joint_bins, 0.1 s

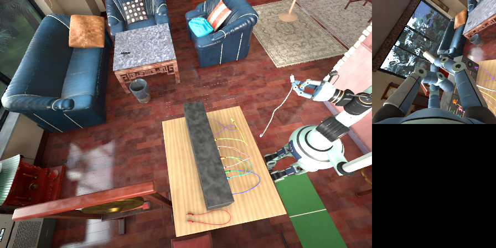R joints -20 -44 131 -94 63 -87, 305 -133 635, 73 -68 1, 1 -1 -100, 13, tips 0 28 99, 7 5 146, -6 5 146. Torso joints 304. Base. Camera 851 353 1254, 0 -52 -86, -98 16 -9

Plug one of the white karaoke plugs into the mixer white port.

130 127 128 128 126 128 25 128 128 128 128 128 128 128 128 128 128 131 136 126
